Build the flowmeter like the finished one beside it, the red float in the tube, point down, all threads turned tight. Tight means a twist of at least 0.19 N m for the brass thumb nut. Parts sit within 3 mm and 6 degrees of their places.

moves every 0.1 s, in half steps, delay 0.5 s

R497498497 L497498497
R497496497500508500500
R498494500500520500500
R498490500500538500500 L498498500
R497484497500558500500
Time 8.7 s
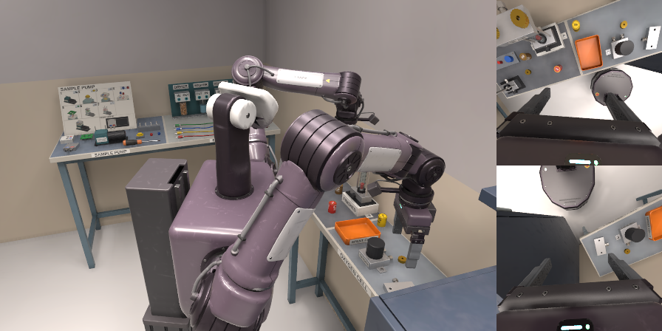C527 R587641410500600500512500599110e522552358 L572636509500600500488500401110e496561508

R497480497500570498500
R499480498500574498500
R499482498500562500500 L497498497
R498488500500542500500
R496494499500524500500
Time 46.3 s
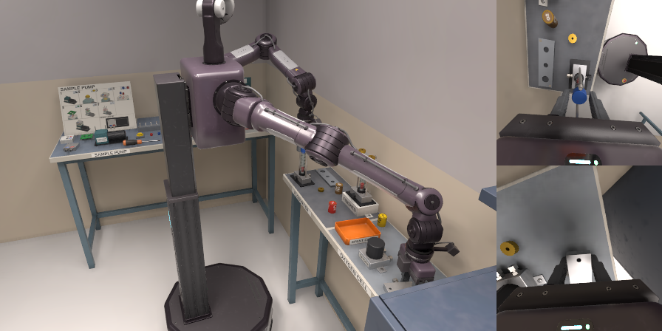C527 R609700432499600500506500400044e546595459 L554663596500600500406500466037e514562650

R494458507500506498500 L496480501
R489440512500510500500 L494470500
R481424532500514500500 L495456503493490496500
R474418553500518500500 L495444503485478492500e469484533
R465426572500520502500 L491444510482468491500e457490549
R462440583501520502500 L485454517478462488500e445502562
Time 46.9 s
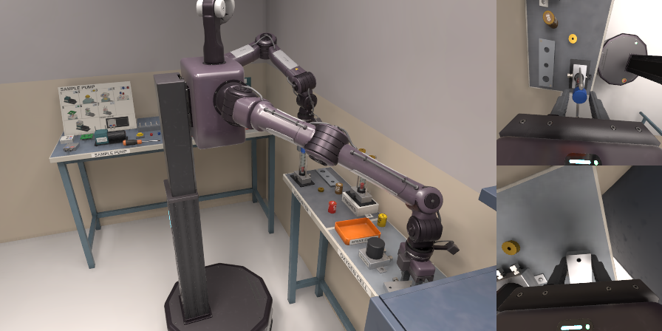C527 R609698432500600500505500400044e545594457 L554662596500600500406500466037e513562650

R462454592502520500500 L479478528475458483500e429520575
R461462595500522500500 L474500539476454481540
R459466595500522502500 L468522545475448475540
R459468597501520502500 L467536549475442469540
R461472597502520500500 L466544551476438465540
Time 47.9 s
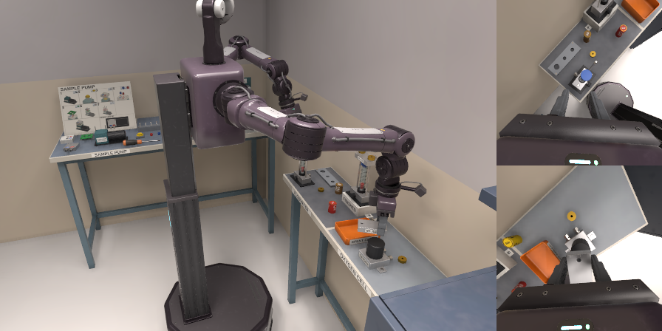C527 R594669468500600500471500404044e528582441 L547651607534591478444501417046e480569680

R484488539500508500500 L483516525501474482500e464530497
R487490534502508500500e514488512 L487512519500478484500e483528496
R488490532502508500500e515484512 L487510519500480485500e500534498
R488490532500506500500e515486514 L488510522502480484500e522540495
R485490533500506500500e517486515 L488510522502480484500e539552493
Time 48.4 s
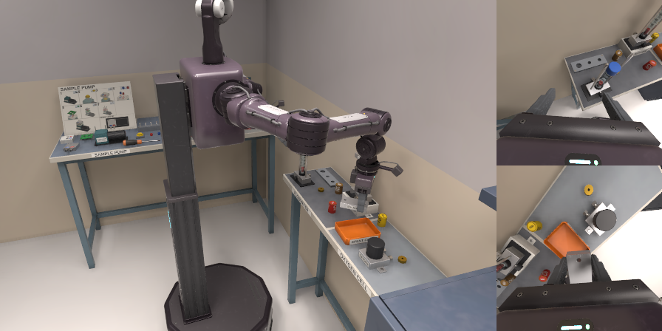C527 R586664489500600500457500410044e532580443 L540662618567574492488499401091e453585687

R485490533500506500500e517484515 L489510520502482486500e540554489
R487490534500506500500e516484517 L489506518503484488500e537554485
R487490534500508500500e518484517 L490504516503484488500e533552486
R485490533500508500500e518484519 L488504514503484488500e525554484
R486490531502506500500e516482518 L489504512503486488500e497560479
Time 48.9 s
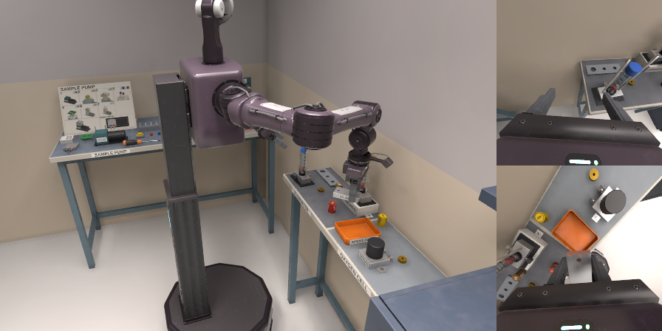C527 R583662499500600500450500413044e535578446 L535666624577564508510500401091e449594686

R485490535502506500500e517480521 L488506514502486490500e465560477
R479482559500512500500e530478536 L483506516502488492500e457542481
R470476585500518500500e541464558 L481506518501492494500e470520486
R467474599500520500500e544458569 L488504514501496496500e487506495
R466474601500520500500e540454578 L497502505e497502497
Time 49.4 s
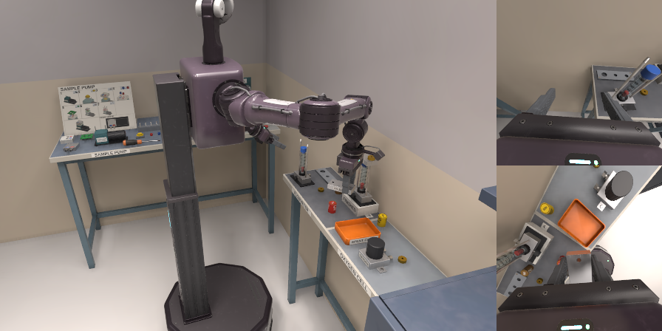C527 R580660509500600500444500417044e539573450 L532669628580556521525500403091e457608682

R467474599500520500500e537460582
R467474597502522500500e533472583 L499500498500500500500
R467474597502522500500e526470585 L497498497
R467472597502520500500e518464591
R469472597500520500500e514472592
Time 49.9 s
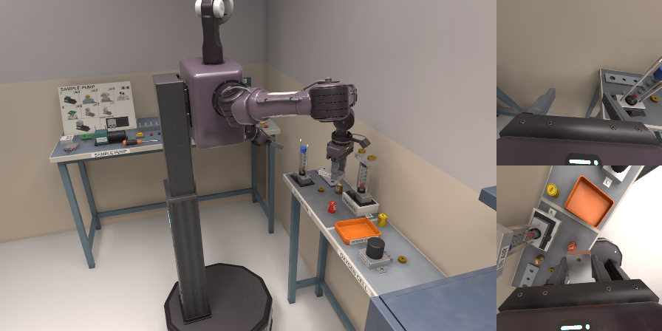C527 R574655527500600500434500425044e547565462 L529670632582550529534500406091e449617678

R471472598500520500500e512484592
R472474596502522500500e503484594
R472476594502520500500e493476593
R474482586502518500500e489482586
R478486577502516500500
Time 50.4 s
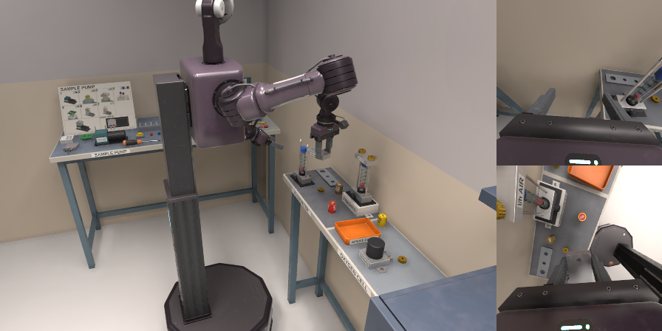C527 R565649555500600500420500439044e555555485 L529671632581550529534500406091e449618678

R482494562502514500500
R486504548500512500500
R489516534500508500500
R493524521502506500500
R498522508502504499500
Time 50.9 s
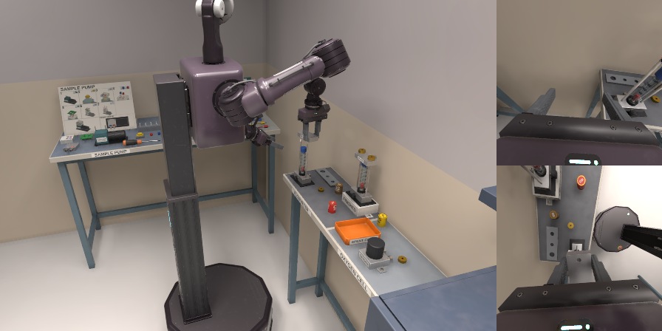C527 R558643581500600500410500456044e555549511 L529671632581550529534500406091e449618678

R498516500
hold
hold
R499498498
hold
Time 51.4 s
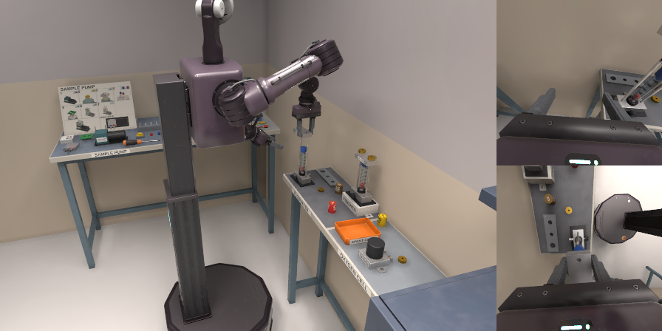C527 R554646595499600500406499465044e554553523 L529671632581550529534500406091e449618678

hold
hold
R499498496 L499498496
R500500492 L500498494
hold
L499498496
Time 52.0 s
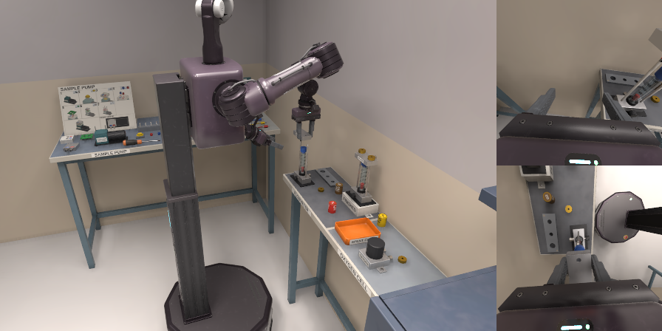C527 R554648595500600500406500466044e555554524 L529671632581550529534500406091e449618678

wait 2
R500498492
R503498488
R504500484
R504502483
R502504484
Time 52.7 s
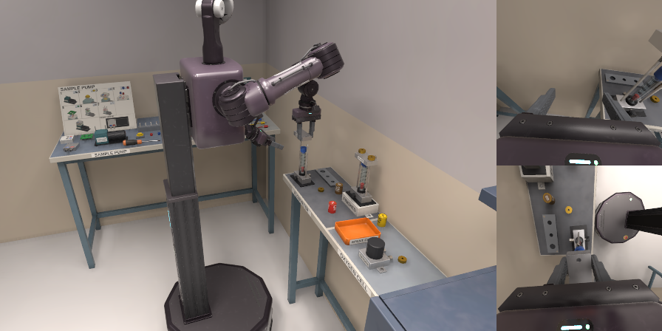C527 R555648594500600500406500466044e555554523 L529671632581550529534500406091e449618678

R501504488
R500508492
R499510496
R499514498
R499516498
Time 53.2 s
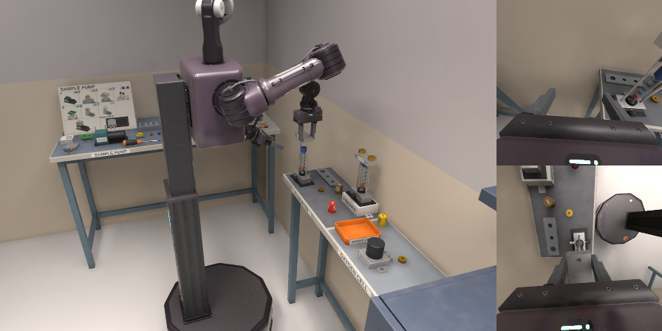C527 R556649591500600500406500466044e555554521 L529671632581550529534500406091e449618678

R499516498
R499514498e500504508
hold
hold
R499498498
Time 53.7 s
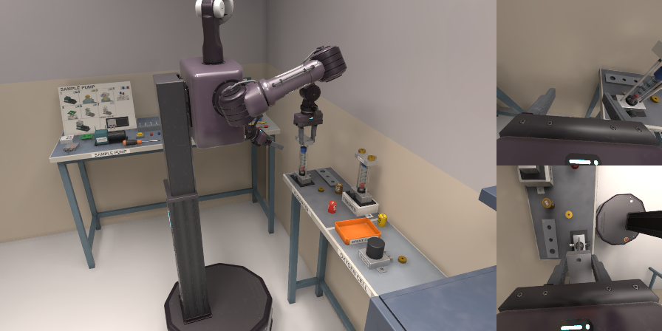C527 R556653590500600500406500466044e556556520 L529671632582550529534500406091e449618678

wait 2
R499506496
R499514498
R499512498
R499506498
R499502498
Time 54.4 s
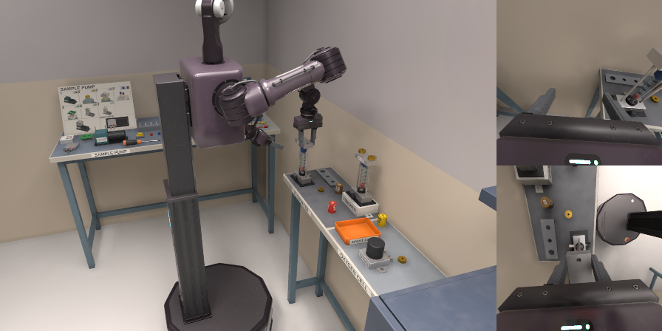C527 R556655590500600500406500466044e557557521 L529671632582550529534500406091e449618678

hold
hold
R497498497500500500514
hold
R499498498
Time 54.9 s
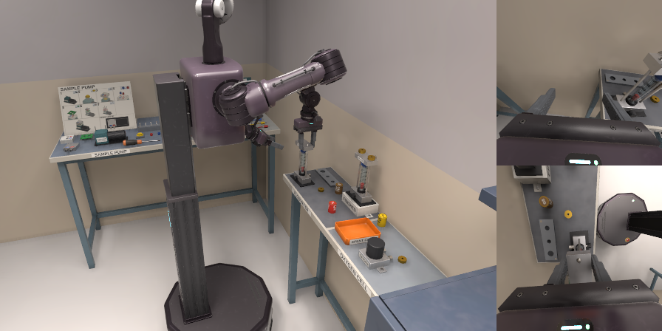C527 R556658590500600500406500466044e557559522 L529671632581550529534500406091e449618678

hold
hold
hold
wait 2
R499496498
R499490498
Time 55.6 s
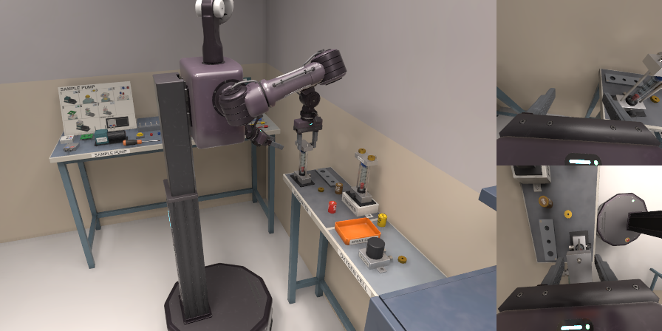C527 R556658590500600500406500466058e557559522 L529671632582550529534500406091e449618678

R499480498
R500472494500502500484
R502472484500504500500
R506480468500510500500
R516500444500516500500
R526518422500522500500e510508435
R531530409500526500500e509512424
R535534402500530500500e507516417
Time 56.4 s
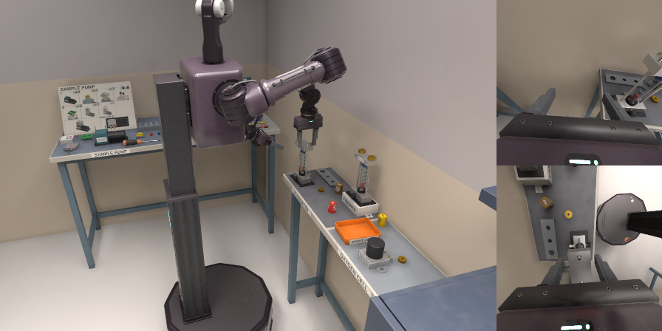C527 R556655590500600500406500466058e557557521 L529671632582550529534500406091e449618678

R536534400500530500500
R537532402500530500500
R539530403500528500500
R544528402500528500500e486518426
R544526400500530500500e480514431
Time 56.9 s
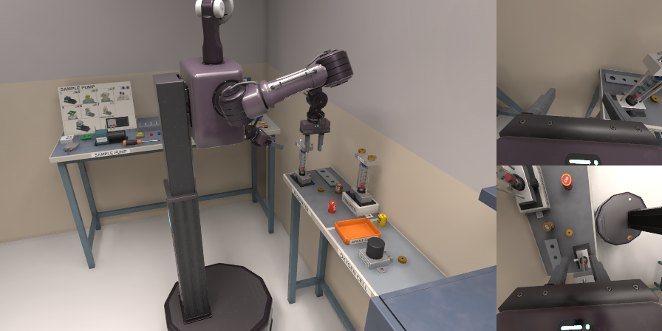C527 R562656574500600500402500482042e559557505 L529671632582550529534500406091e449619678

R544522400498530500500
R545520402500530500500e477530434
R545520402500530500500e475536436
R546520400499530498500
R545518402499530498500
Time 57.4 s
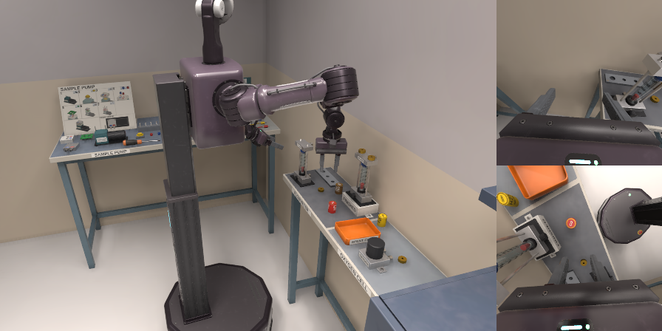C527 R573665547500600501401499511042e557563482 L529671632582550529534500406091e449618678

R547516405500530500500
R549516405500528500500e481524470
R549516403498528500500
R549514403498530500500
R549516405500530500500
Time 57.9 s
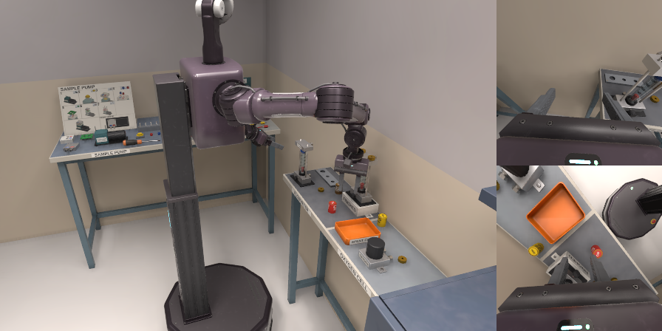C527 R586672520500600500408500539042e550570463 L529671631582550529534500406091e449618678

R548516407500528498500
R545518412499528498500
R543520420498526500500
R535522435500522500500
R528524447500518498500
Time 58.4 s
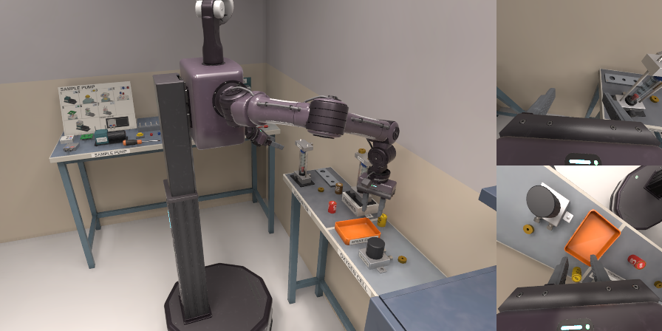C527 R600676493499600500423499563042e544576455 L529671631581550529534500406091e449619678

R520530462499516498500
R513536474498514500500
R505534489
R500526498
R498512501
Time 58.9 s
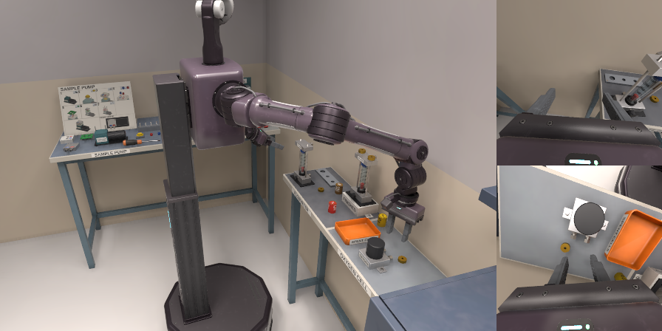C527 R613683470499600501441499581042e547581458 L529671631581550529534500406091e449619678

hold
hold
hold
hold
hold
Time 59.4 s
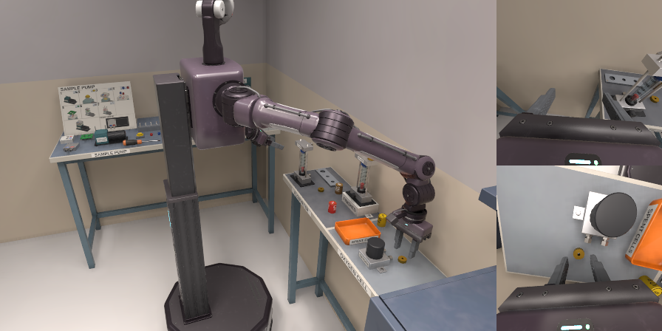C527 R617692463500600500449500586042e550587462 L530671631581550529534500406091e449619678

R497498503
R497496505
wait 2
R498498501
hold
R498500501
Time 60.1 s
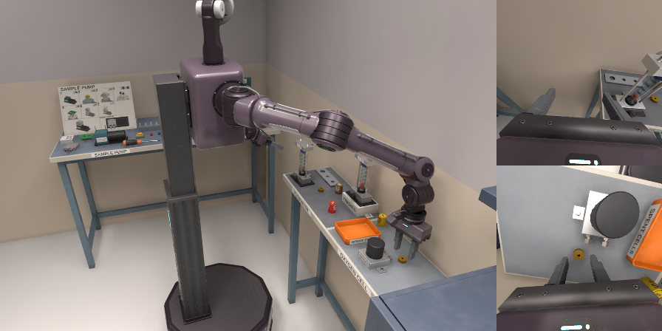C527 R617692463500600500449500586042e550587462 L529671631581550529534500406091e449619678

R496506499
R497516497
R497526495
R497530497
R496522499
R498512501500500498478
R498504501
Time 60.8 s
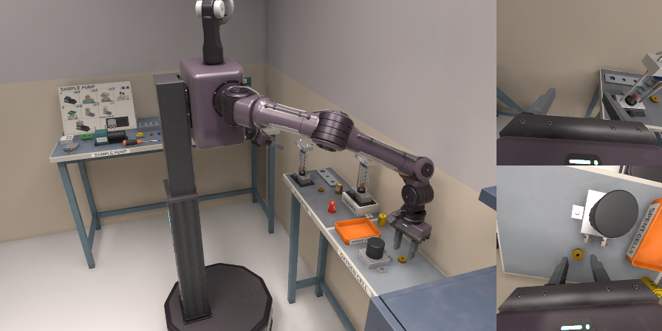C527 R616693464500600500449500586042e550587462 L529671631581550529534500406091e449619678

hold
R498498501
hold
hold
hold
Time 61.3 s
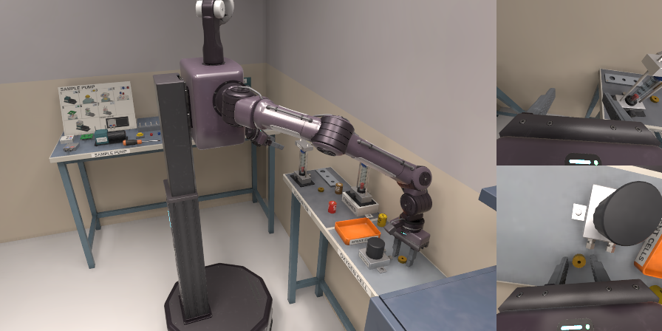C527 R616700463500600500449500586042e551591464 L530671631581550529534500406091e449619678

hold
R498490500
R496480501500498500500
R494460509500488500500
R488442522500472500500
R481428543500446500500
R474424563500424502500
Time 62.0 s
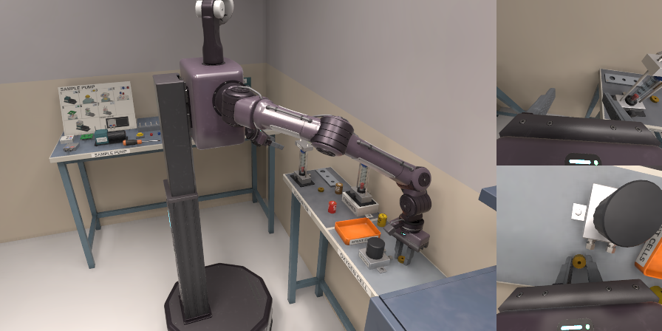C527 R616700463500600500449500586025e551591464 L529671631581550529534500406091e449619678

R468430578500414502500
R466438586500412500500
R463446590500412500500
R460448591500412500500
R460452593500412500500
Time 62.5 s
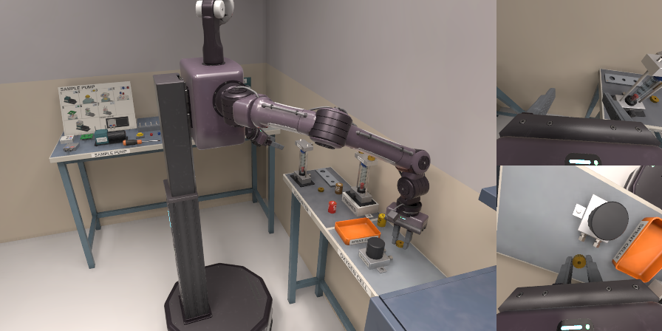C527 R614686470501600500425500566025e548584459 L529671631582550529534500406091e449619678

R459456595500414500500
R459458595500412500500
R459458595500412502500
R457460594500414502500e522466543
R457462594502414500500e521460549
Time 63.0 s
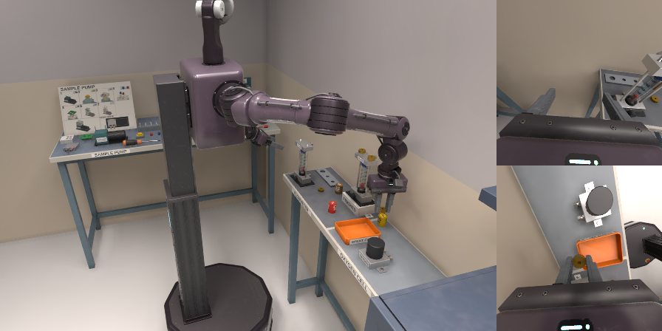C527 R604670494500600500401500487025e545574457 L529671631581550529534500406091e449619678

R457464596502412500500e519456554
R455464596500412500500
R456464594500414500500
R456466594500414500500
R454468593502414500500
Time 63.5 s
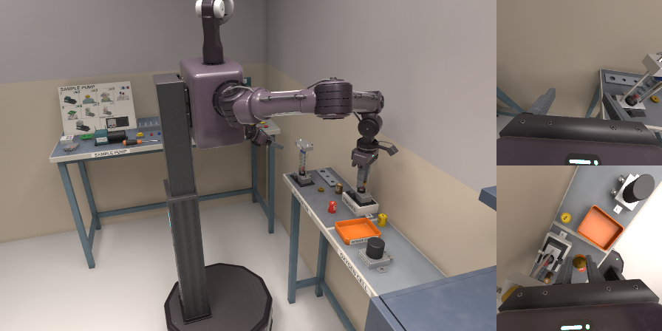C527 R594659520500600500443500418025e549567464 L530671632581550529534500406091e449618678

R453468595502412500500e507466576
R454468593500412500500e504464583
R452470593500412500500e499468584
R452472593502414500500e493472583
R451474595502414500500e491478584
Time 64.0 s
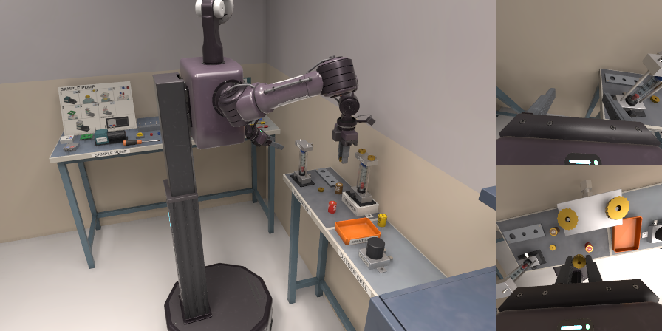C527 R582650547500600499524499403025e554556480 L529671632581550529534500406091e449618678

R450476592500414500500e489486586
R448480590500414500500e481486584
R450486582500420500500
R455492573502430500500
R462502559502440500500
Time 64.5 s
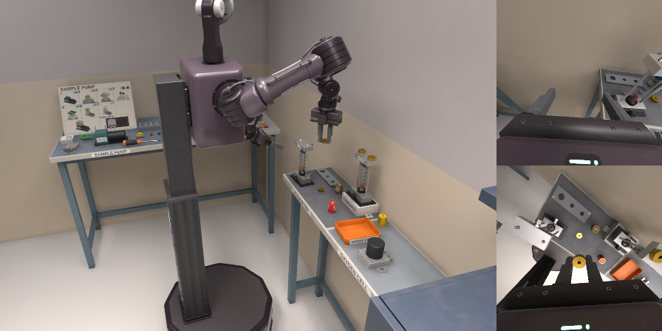C527 R569642573500600500588500453025e554547502 L529671632581550529534500406091e449618678

R468512545502448500500
R478530530500454500500
R485542517500460500500
R492538508502476500500
R496528499
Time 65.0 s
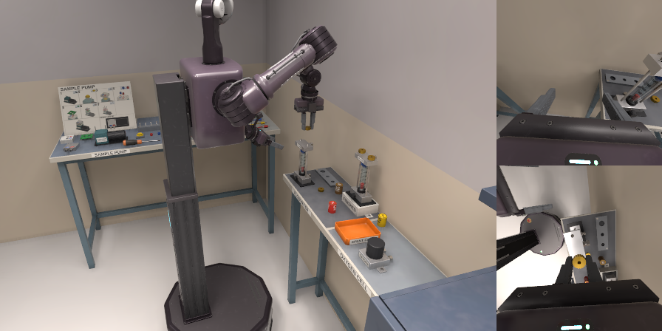C527 R556639597500600500596500526025e548543524 L529671632582550529534500406091e449618678

R497514495
R497502495500500500500
R499498498
hold
R499500498
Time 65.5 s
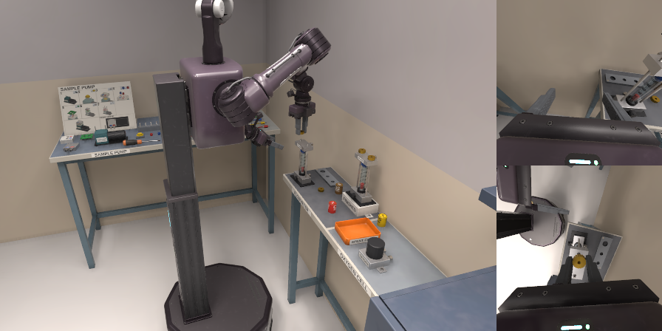C527 R551647604500600500582500557025e546545534 L529671632581550529534500406091e449619677

R499504496
R500510494
R499514496
R499518496
R499516498
